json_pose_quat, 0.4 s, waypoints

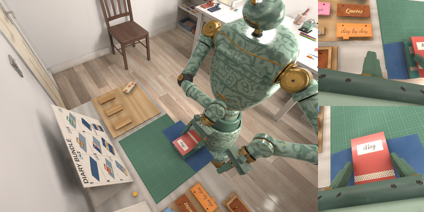R 504 99 53, 68 -1 -73, -2 -100 0, 89. L 513 302 90, 65 -18 -74, -27 -96 0, 0. Base. Camera 879 345 870, -36 -50 -79, -81 58 0
{"right": {"position": [0.504, 0.099, 0.053], "rotation": [0.005, 0.930, -0.008, 0.368], "gripper": 0.089}, "left": {"position": [0.513, 0.302, 0.090], "rotation": [0.049, 0.924, -0.128, 0.358], "gripper": 0.000}, "base": [0.000, 0.000, 0.000]}

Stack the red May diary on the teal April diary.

{"right": {"position": [0.500, 0.108, 0.046], "rotation": [0.002, 0.930, -0.008, 0.367], "gripper": 0.083}, "left": {"rotation": [0.049, 0.924, -0.128, 0.357]}}
